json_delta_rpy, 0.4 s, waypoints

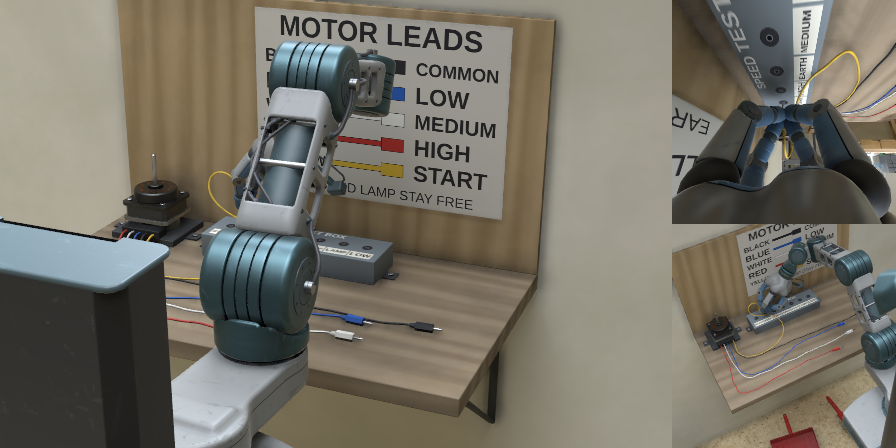R 667 229 90, 7 60 -80, -65 63 42, 3, tips 0 -9 157, 12 0 157, 0 13 159, -13 0 160. Camera -833 -554 719, 86 36 -37, 39 -92 0

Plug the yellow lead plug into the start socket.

{"arm": {"position": {"x": -0.5, "y": 19.3, "z": -10.4}, "rotation": {"roll": 5.2, "pitch": 0.1, "yaw": -0.6}, "grip": 0.00, "thumb": {"thumb_x": 0.0, "thumb_y": 2.4, "thumb_z": -1.3}, "index": {"index_x": -4.3, "index_y": 0.0, "index_z": -2.5}, "middle": {"middle_x": 0.0, "middle_y": -9.8, "middle_z": -4.7}, "ring": {"ring_x": 10.4, "ring_y": 0.0, "ring_z": -4.8}}}
